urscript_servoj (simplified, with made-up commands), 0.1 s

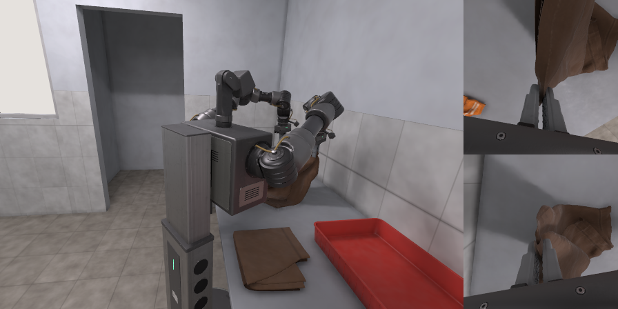R joints 119 -4 -122 56 -74 40 57, 640 -66 288, 7 4 -100, -100 -3 -7, 7. L joints 123 7 -126 68 -72 39 59, 635 160 301, 7 0 -100, -100 -3 -7, 7. Torso joints 714. Base. Camera -460 -658 638, 62 73 -30, 77 -64 4
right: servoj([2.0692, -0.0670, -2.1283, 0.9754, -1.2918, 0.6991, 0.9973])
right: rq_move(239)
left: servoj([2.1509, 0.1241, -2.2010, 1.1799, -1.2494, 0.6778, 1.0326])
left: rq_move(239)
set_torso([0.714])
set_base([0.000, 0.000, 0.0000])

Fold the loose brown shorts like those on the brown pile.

right: servoj([2.0841, -0.0720, -2.1610, 0.9866, -1.2584, 0.7248, 1.0187])
right: rq_move(246)
left: servoj([2.1547, 0.1234, -2.2013, 1.1773, -1.2522, 0.6802, 1.0306])
left: rq_move(244)
set_base([0.000, 0.000, -0.0002])
